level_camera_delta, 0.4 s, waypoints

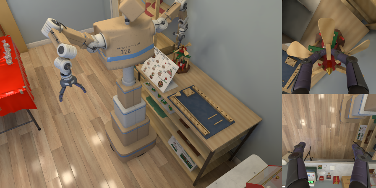R -394 892 846, 0 100 0, 86 0 51, 126, tips 0 -74 146, 0 74 147. L 411 1154 1812, -4 100 0, 34 1 94, 7, tips 0 11 146, 0 -12 146. Base. Camera 1417, 1 72 70, 100 -2 0

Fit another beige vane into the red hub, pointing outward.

Ri500500500 L500500500500500500525t500517500i500484500 B500500500
